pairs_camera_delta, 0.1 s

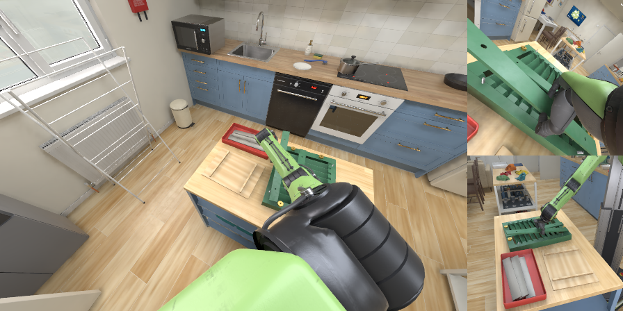R 255 50 856, 5 64 77, 96 19 -22, 22, tips 17 21 107, 17 71 107, 6 45 63, -10 43 56. Base. Head -35 52. Camera 802, 0 -62 -79

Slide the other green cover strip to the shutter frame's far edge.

position x=+18 y=-7 z=+14 rotation rx=-0.8 ry=-5.3 rz=-5.1 grip=-15 thumb thumb_x=-1 thumb_y=+5 thumb_z=-1 index index_x=+1 index_y=-7 index_z=-2 middle middle_x=+0 middle_y=+0 middle_z=+0 ring ring_x=+0 ring_y=+0 ring_z=+0 | head pan=+0.1 tilt=+0.0
